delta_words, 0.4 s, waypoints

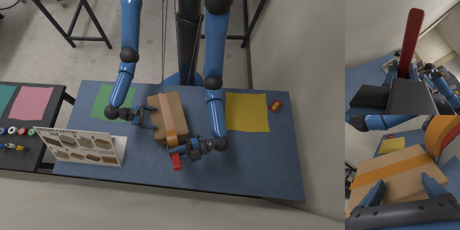R -147 855 296, 85 53 3, 3 0 -100, 94. L -45 772 93, -98 0 -21, -17 -62 77, 26. Base. Camera 1067, -6 94 34, 100 6 0

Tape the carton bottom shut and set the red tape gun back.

R down 6 tipleft 1 L right 5 down 1 near 17 tipaway 3 close 26 B500500500
